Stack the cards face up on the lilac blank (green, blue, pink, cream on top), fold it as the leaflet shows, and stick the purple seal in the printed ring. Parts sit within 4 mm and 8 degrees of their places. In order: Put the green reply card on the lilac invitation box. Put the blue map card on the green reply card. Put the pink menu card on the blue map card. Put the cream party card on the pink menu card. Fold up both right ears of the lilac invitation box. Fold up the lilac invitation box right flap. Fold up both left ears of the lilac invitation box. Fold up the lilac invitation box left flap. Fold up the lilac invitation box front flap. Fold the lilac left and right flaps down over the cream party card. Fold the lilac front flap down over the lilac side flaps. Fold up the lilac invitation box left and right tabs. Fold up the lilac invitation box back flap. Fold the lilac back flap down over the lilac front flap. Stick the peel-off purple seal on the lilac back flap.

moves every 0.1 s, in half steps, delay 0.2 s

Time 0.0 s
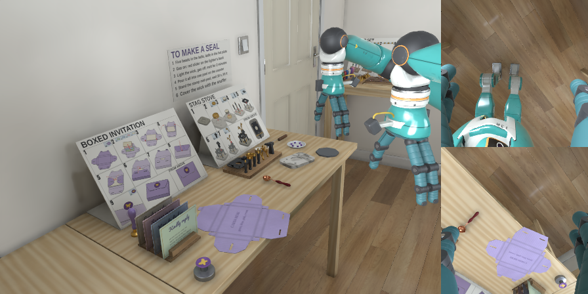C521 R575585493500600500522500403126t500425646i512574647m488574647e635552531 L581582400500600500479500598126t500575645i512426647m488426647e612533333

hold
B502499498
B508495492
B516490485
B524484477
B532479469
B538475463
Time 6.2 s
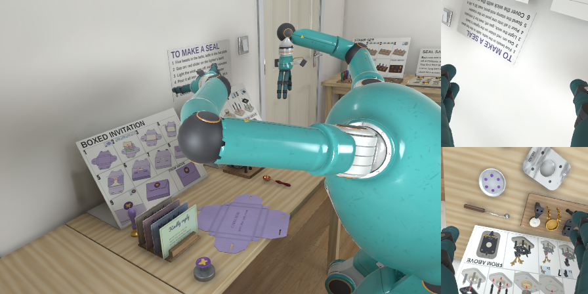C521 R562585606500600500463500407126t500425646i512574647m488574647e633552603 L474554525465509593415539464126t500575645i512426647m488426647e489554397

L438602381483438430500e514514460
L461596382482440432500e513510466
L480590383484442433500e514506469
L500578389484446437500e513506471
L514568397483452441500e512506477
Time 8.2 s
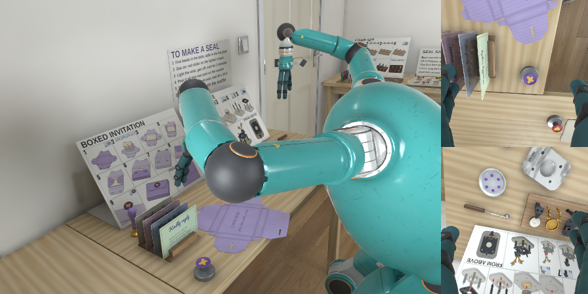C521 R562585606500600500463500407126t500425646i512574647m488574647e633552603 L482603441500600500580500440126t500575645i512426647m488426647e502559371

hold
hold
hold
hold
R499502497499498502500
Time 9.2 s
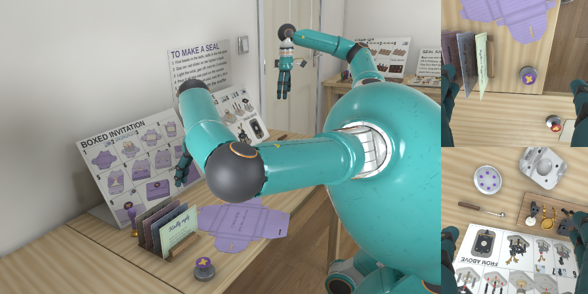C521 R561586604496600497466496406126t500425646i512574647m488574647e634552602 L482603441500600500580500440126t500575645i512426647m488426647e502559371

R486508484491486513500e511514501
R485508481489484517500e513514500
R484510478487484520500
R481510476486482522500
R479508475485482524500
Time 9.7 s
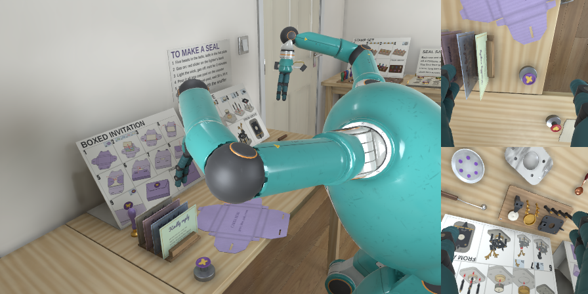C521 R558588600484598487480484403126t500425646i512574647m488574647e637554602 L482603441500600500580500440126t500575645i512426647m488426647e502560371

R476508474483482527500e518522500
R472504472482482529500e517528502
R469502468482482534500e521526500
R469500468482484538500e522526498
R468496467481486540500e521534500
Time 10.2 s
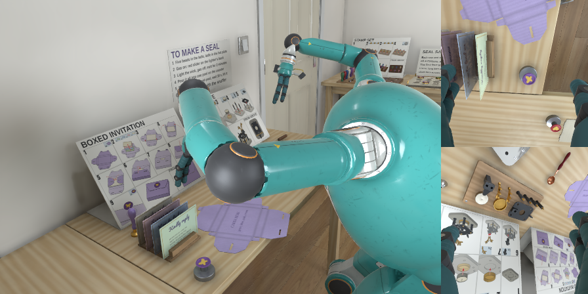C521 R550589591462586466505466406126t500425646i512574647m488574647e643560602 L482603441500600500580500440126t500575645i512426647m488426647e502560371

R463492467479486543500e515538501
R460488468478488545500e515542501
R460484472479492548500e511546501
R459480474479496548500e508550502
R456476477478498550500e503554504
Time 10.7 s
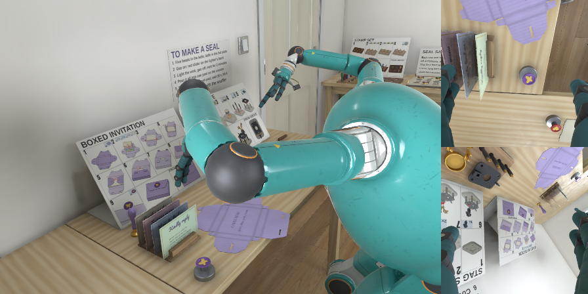C521 R540587582440561448529456415126t500425646i512574647m488574647e647568602 L482603441500600500580500440126t500575645i512426647m488426647e502560371

R457474479477502549500e500556504
R456476486477506547500e495562502
R454476489477510544500e485564503
R453478491476514542500e483564502
R450484492476516537500e474566502
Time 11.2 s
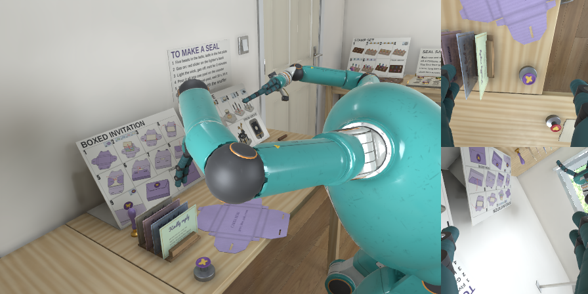C521 R527579576421517441548457423126t500425646i512574647m488574647e647582603 L482603441500600500580500440126t500575645i512426647m488426647e502560371

R447490493476518533500e465568502
R445498489477520526500e459562501
R441510483477520517500e454558501
R440518473479520509500e448556500
R438528463483516502500e439552500
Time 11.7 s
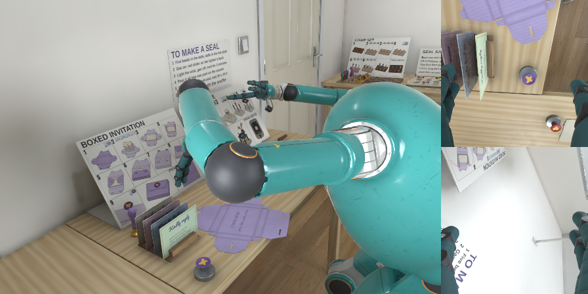C521 R513575574413480455548455425126t500425646i512574647m488574647e638599604 L482603441500600500580500440126t500575645i512426647m488426647e502560371

R437532448485512494500
R439528432484506487500
R446514422486498484500e422514502
R456504416486490479500e420496505
R464500409489484474500e422484506
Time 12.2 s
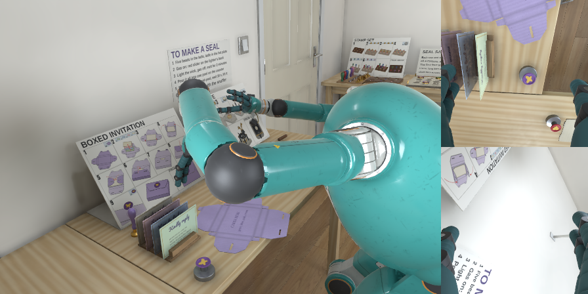C521 R496582560408478468539441429126t500425646i512574647m488574647e620613603 L482603441500600500580500440126t500575645i512426647m488426647e502560371

R474504405493480471500e422476506
R483510403500480470500e426470504
R487520409508482468500e428466503
R488526419515482467500e425462497
R490536429522482467500e429462497
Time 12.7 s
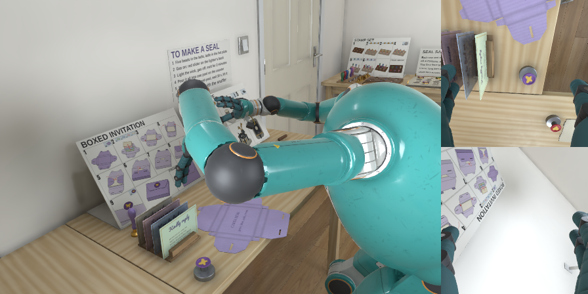C521 R488585534410499455532429438126t500425646i512574647m488574647e598610604 L482603441500600500580500440126t500575645i512426647m488426647e502560371

R496538439528484468500e431458493
R504538446535482469500e433454490
R514540448537480468500e436452489
R523540453538476470500e439452483
R530536460540474471500
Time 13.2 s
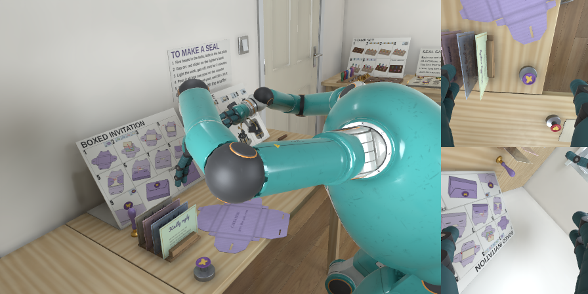C521 R489597515426542447522441423126t500425646i512574647m488574647e576598601 L482603441500600500580500440126t500575645i512426647m488426647e502560371

R538530466541474474500
R544526473540472476500
R547522484540470476500
R549518489539470478500e463446480
R548514496536472478500e467446480
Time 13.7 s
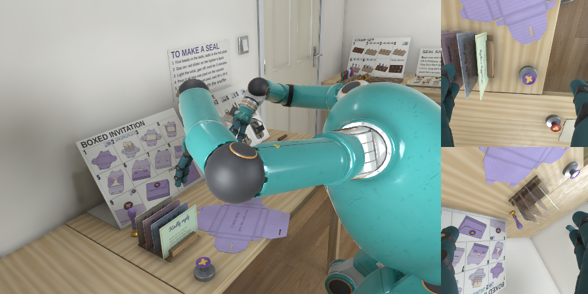C521 R499606507451573453531464412126t500425646i512574647m488574647e564587597 L482603441500600500580500440126t500575645i512426647m488426647e502560371

R548510503535474478500e472452481
R546504506534474479500e475452480
R543500509532476483500e477454479
R541498513529478484500e481462481
R538494513525478484500e483464480
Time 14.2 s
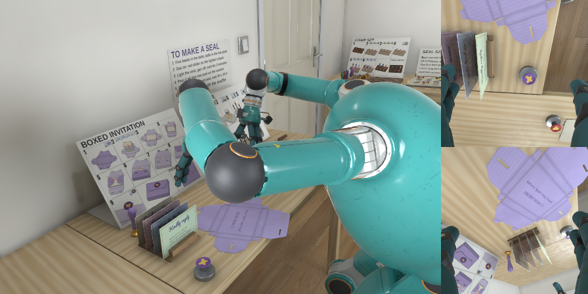C521 R514609509479594474551488415126t500425646i512574647m488574647e555571591 L482603441500600500580500440126t500575645i512426647m488426647e502559371

R534492513524480485500e485464481
R529492513521484486500e490468485
R525492513517486489500e491476486
R520492513515488490500e494478490
R517494511514490491500e494480490
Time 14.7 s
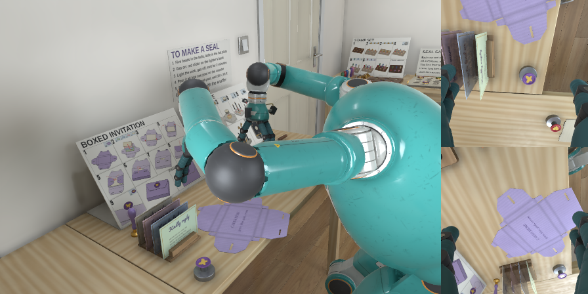C521 R522607513493599490564497423126t500425646i512574647m488574647e552564587 L482602441500600500580500440126t500575645i512426647m488426647e502559371

R514492507510492494500e495484493
R511494506506494497500e497490494
R505498503504496497500e496496495
Re499496497
hold
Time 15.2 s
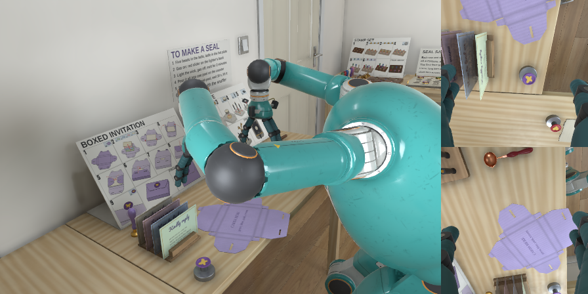C521 R526605515499600500569500428126t500425646i512574647m488574647e551559585 L482603441500600500580500440126t500575645i512426647m488426647e502560371

hold
R488510480 L500518500t500497500i500503500m500503500
R477520458 L500538500t500488500i500512500m500512500
R465530438 L498552499t500488500i500512500m500512500
R460534427 L498556499t500490500i500511500m500511500
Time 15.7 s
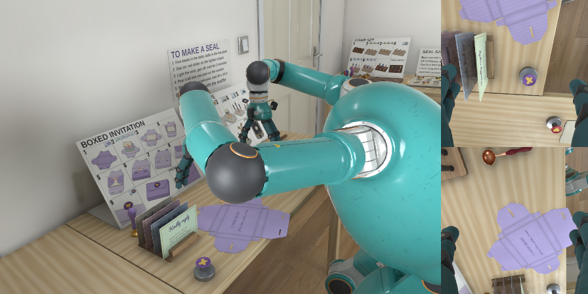C521 R525607512500600500570500428126t500425646i512574647m488574647e550559583 L482605441500600500580500440126t500573646i512428647m488428647e502560371

R458536421500502500500 L500548500t500493500i500511500m500511500
R456536420 L502536501500502500500t500494500i500511500m500511500
R456538420 L500518500t500495500i500511500m500511500
R456538420e464514422 L500506500t500494500i500511500m500511500
R461538428e472512429 Lt500493500i500511500m500511500
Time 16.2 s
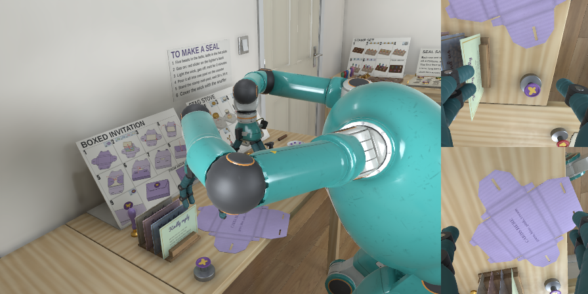C521 R514616492501600500569500428126t500425646i512574647m488574647e536564565 L482618441500600500580500440093t500557646i512448647m488448647e502563370

R466542437 Lt500492500i500511500m500511500
R475554457 Lt500491500i500512500m500512500
R485568476 Lt500491500i500512500m500512500
R494562490 Lt500491500i500512500m500512500
R499548497 Lt500491500i500513500m500513500
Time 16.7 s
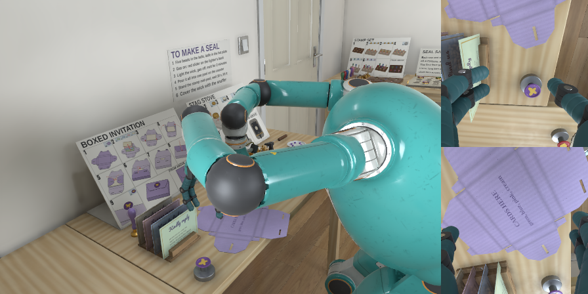C521 R505629476501600500569500428126t500425646i512574647m488574647e529570547 L482618441500600500580500439065t500546646i512465647m488465647e502564369

R500526500 Lt500489499i500513499m500513499
Lt500488499i500511499m500511499
R500500500 Lt500488500i500506500m500506500
Lt500488500i500504500m500504500
Lt500488500
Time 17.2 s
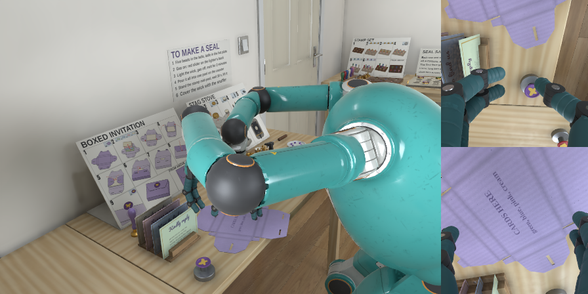C521 R505638475500600500569500428126t500425646i512574647m488574647e528577545 L482618441500600500580500439028t500528645i512483646m488483646e502564369

Lt500497499i500504499m500504499
Lt500491496i500509497m500509497
R500504500 Lt500497500i500501500m500501500
R503518504 Lt500493498i500503499m500503499
R503534506 Lt500502502i500495502m500495502
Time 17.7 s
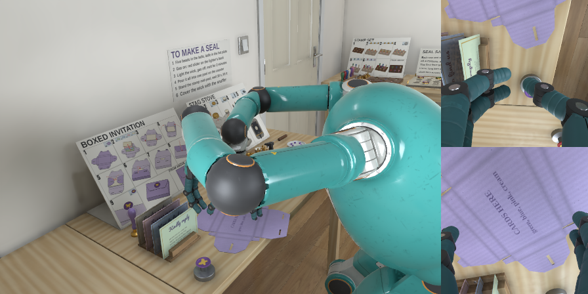C521 R505638475500600500569500428126t500425646i512574647m488574647e528577546 L482618441500600500580500440010t500516644i512490645m488490645e502564369

R504540509 Lt500501501i500496501m500496501
R504540509 Lt500502502
R502530505e503512504
R500522504e501504503
R493512512
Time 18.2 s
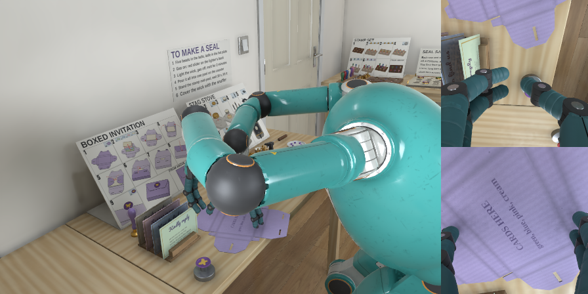C521 R505647477500600500569500428126t500425646i512574647m488574647e529581547 L482618441500600500580500440014t500516645i512486646m488486646e502564369

R489504526
R483500536
R482500538
R484500539500500500500
R484502539
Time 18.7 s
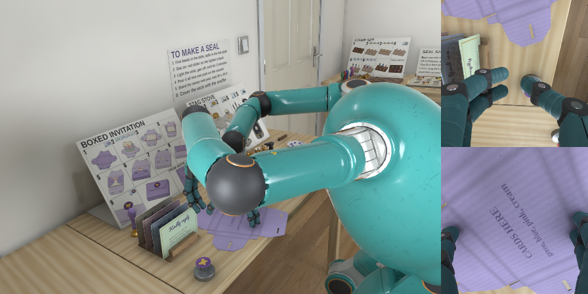C521 R503649483500600500569500428126t500425646i512574647m488574647e530582551 L482618441500600500580500439014t500516646i512485646m488485646e502564369

R483502536
R487500529
R493492517
R499482506
R503460504
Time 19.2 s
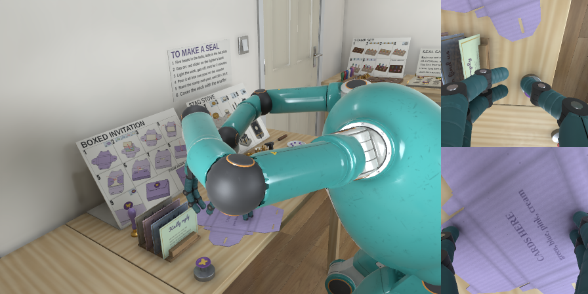C521 R499649492500600500569500428126t500425646i512574647m488574647e532582558 L482618441500600500580500439014t500516646i512485646m488485646e502564369

R510440507
R525430520
R542430536e524452549
R554430547500500500500
R559430551
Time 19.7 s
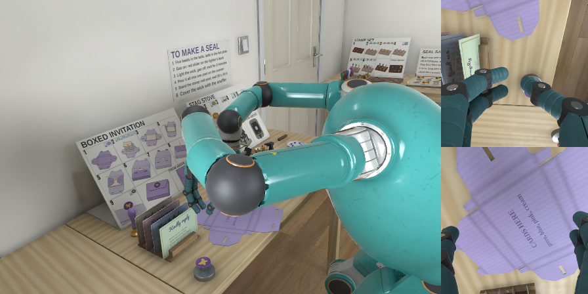C521 R503635495500600500569500428126t500425646i512574647m488574647e533575562 L482618441500600500580500439014t500516646i512485646m488485646e502564369

R561432552
R561430552
R560432550
R556436548
R545448539
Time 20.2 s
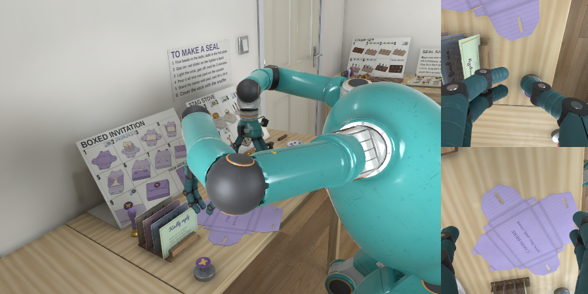C521 R519616509499600500569501428126t500425646i512574647m488574647e544564578 L482618441500600500580500439014t500516646i512485646m488485646e502564369

R532462528
R518482514e519482512
R504494505
hold
hold
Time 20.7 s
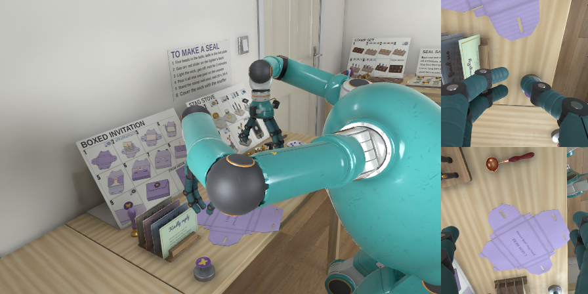C521 R528606517499600500569500428126t500425646i512574647m488574647e554557587 L482618441500600500580500439014t500516646i512485646m488485646e502564369

L474504507
L448508513
L431512515
L431514515e474512532
L446518512
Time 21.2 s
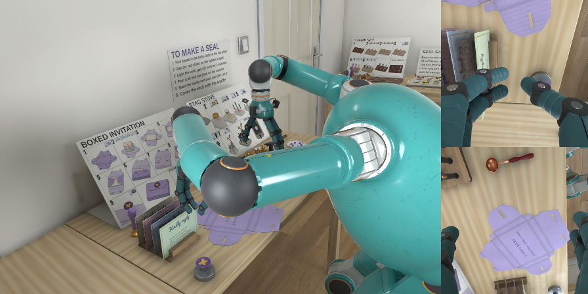C521 R528606517500600500569500428126t500425646i512574647m488574647e554556586 L474619443500600500580500439014t500516646i512485646m488485646e499566372

L464522508
L482530504500502500500
L495530502
L504526497
L506520497
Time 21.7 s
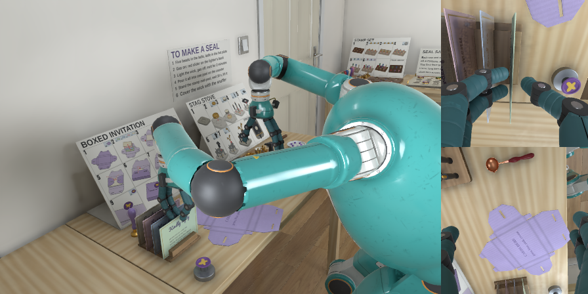C521 R528606517500600500569500428126t500425646i512574647m488574647e554556586 L464625446501600500579499439014t500516646i512485646m488485646e495570378

L504510497
hold
hold
Lt500495500i500504500m500504500
Lt500494500i500505500m500505500
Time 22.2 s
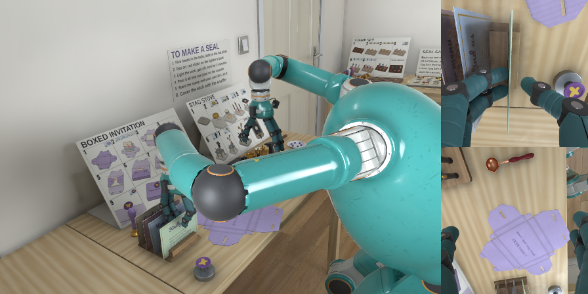C521 R528606517500600500569500428126t500425646i512574647m488574647e554556586 L464628445500600500579500439014t500516646i512485646m488485646e495571377

Lt500494500
Lt500494500i500502500m500505500
Lt500494500i500499500m500499500
Lt500498499i500503499m500503499
Lt500496497i500506498m500505498
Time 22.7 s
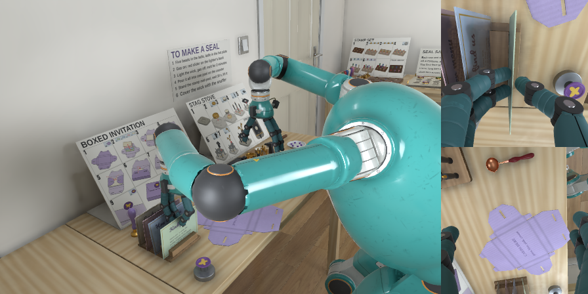C521 R528606517500600500569500428126t500425646i512574647m488574647e554556586 L464628445500600500579500439002t500508646i512488647m488489647e495571377

hold
Lt500496498i500507498m500507498
Li500506498
hold
L503498499m500505498
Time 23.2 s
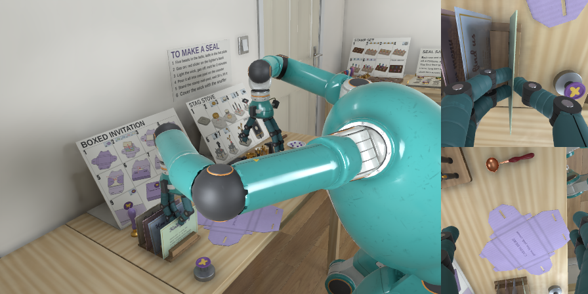C521 R528606517500600500569500428126t500425646i512574647m488574647e554556586 L464628445500600500579500439000t500505644i512490647m488490647e495571377

L503488499
L501474498
L501458498
L502446501
L506438506497498496500
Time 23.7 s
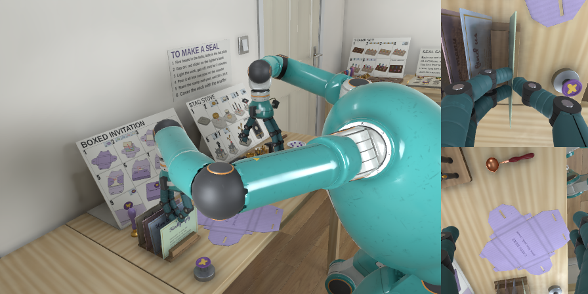C521 R528606517500600500569500428126t500425646i512574647m488574647e554556586 L464624445500600500579500439000t500505644i512491646m488491646e495570377

L512438515497496494500i500503499m500503499
L524458535492492485500
L536484551489488478500t500498499
L546500563485484472500e466494577
Re500504500 L549506569485484469500e472480578
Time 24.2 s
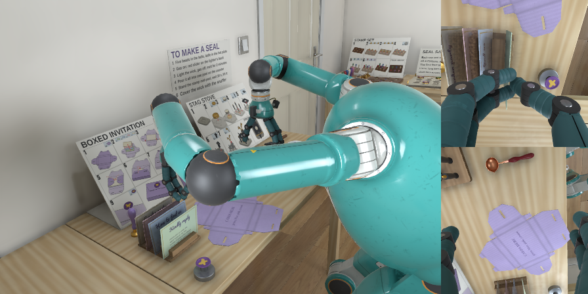C521 R528606517500600500569500428126t500425646i512574647m488574647e554556586 L469611450509600496581491443000t500503643i512494645m488494645e492567383

L551516570484484471500t500500501i500500501m500501500e475486582
L552530568484484471500t500501500m500500501e478508581
L551542570485482469500m500501500
L552558568485482469500t500498499i500502499m500502499
L550568567486484470500t500496498i500504498m500504498
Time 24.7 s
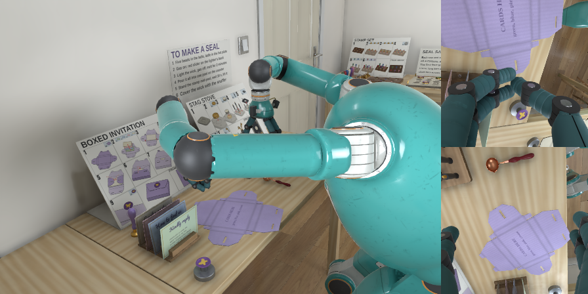C521 R528605517500600500569500428126t500425646i512574647m488574647e554556586 L483616469537592485582460459000t500504644i512493646m488493646e484566404

L548568564487484473500t500496499
L539556550489488478500t500500501i500501500m500501500
L530542536492490485500
L517522520497494492500
Lt500499500
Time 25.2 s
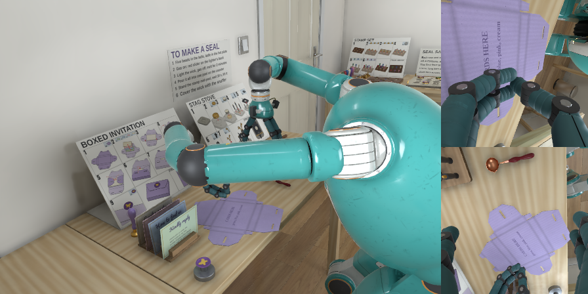C521 R528606517500600500569500428126t500425646i512574647m488574647e554556586 L496632485561577480573436477000t500504644i512494646m488494646e482580424

hold
L500500500500500500500t500498499
hold
L500496500
L498472499t500502500i500499500m500499500
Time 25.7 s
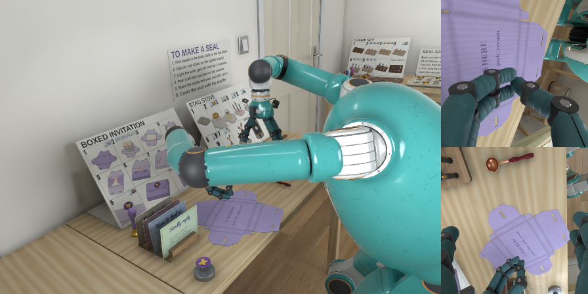C521 R528606517500600500569500428126t500425646i512574647m488574647e554556586 L497633487563575481572434479000t500504644i512494646m488494646e482582426

L499446497t500508501i500494500m500494500
L496436486504504505500t500512501i500492500m500492500e497458485
L491438475506506510500m500493501
L486460459509510518500i500495500
L482484445512514524500
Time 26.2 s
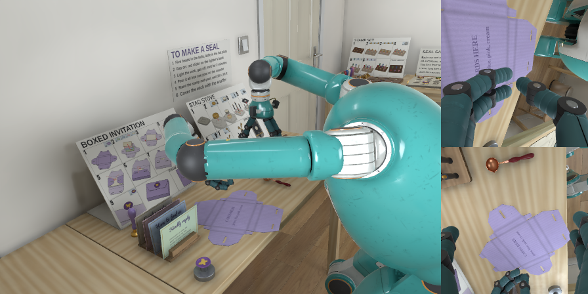C521 R528606517500600500569500428126t500425646i512574647m488574647e554556586 L497622485561577481574437476007t500513645i512488646m488488646e482577425

L477494436513514527500m500499500
L477498431515516528500
L477498429515516528500
L477498429515516528500
L476498431515516528500
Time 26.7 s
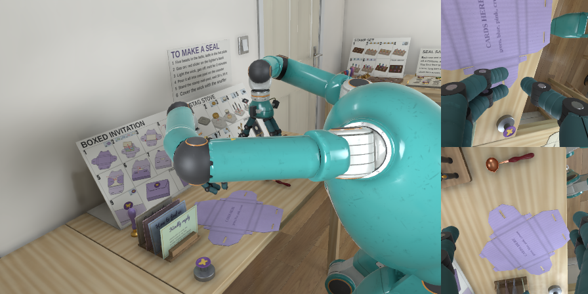C521 R528606517500600500569500428126t500425646i512574647m488574647e554556586 L491619469538591485582460459014t500516645i512485646m488486647e484569406

L477500431515516528500
L479500432515516528500e546474413
L479500437513516527500
L482498448511512522500
L487500461508508515500
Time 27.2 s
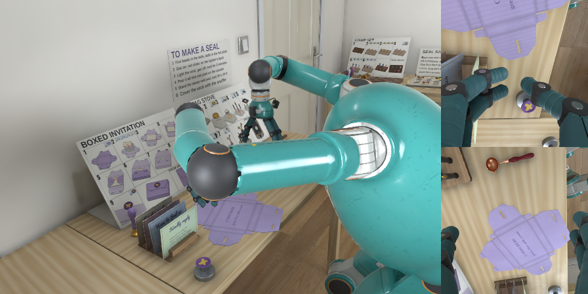C521 R528606517500600500569500428126t500425646i512574647m488574647e554556586 L484619450510599495582489444014t500516645i512485646m488485647e493564382

L492500480
L498500495501502503500
hold
hold
L474504502
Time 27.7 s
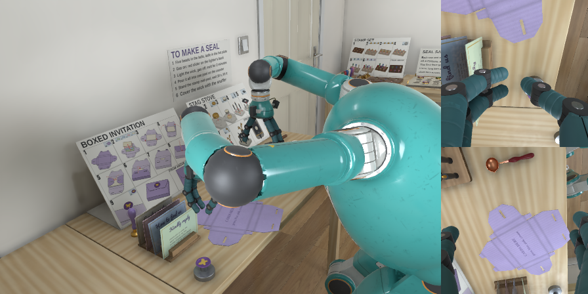C521 R528606517500600500569500428126t500425646i512574647m488574647e554556586 L481619443500600500579500439014t500516645i512485646m488485647e501561371

L447506506
L435508508
L434510510
L448516509500500500500
L466522505
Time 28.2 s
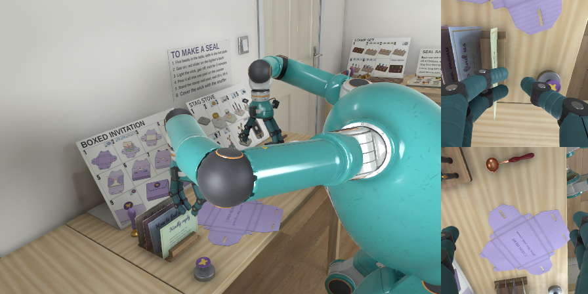C521 R528606517500600500569500428126t500425646i512574647m488574647e554556586 L470620445500600500579500439014t500516645i512485646m488485647e498563374

L486526501
L496530500
L496526503
L495520504
L496512503
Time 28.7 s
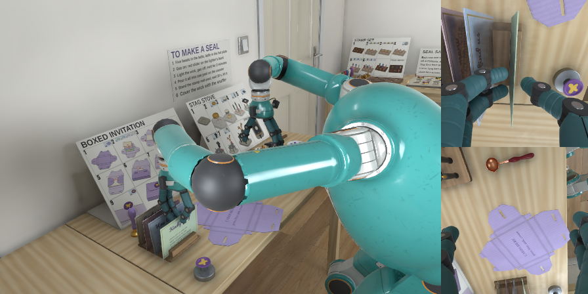C521 R528606517500600500569500428126t500425646i512574647m488574647e554556586 L464627445500600500579500439014t500516645i512485646m488485647e495567378

hold
L500500500
Lt500496500i500503500m500505500
Lt500495500i500504500
Lt500495500m500505500
